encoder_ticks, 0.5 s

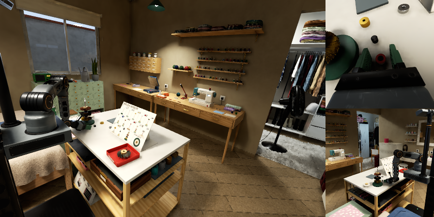R joints -55 71 112 -122 67 3, 416 257 805, 91 -6 -41, -7 -100 -1, 47. Torso joints 590. Base. Camera -70 -1037 1428, 72 62 -31, 67 -74 8
1419,2859,3320,657,2812,2085,47,590,0,0,2048

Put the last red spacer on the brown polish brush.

1418,2859,3319,659,2813,2083,0,590,0,0,2048
